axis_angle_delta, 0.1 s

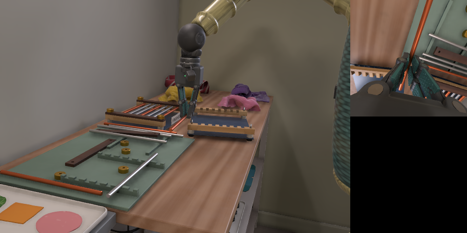R 632 -131 107, 0 0 -100, 98 22 0, 10. Base. Camera 147 862 366, 46 -86 -24, -88 -48 5

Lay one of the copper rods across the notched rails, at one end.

position: 1.3 -5.8 0.1; rotation: 0.01 0.00 1.00 2.1; gripper: 0.0
base: 0.0 0.0 0.0
